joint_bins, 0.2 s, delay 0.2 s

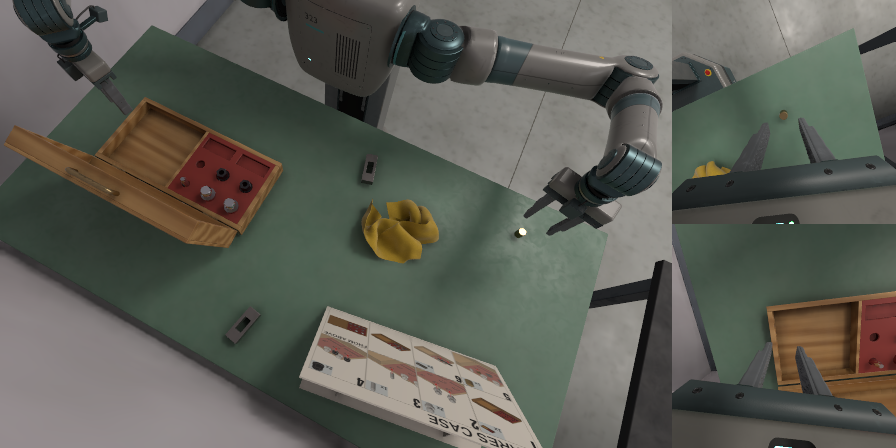R joints 101 71 -81 116 -78 105 -118, 482 -418 128, 0 0 -100, 26 97 0, 44. L joints 93 111 -74 117 98 -108 -7, 269 642 106, 0 0 -100, 26 97 0, 54. Torso joints 561. Base. Camera 773 308 900, -32 -12 -94, -46 89 4

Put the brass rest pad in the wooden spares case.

129 128 128 128 128 129 128 88 113 132 124 130 125 146 125 89 127 128 128 128
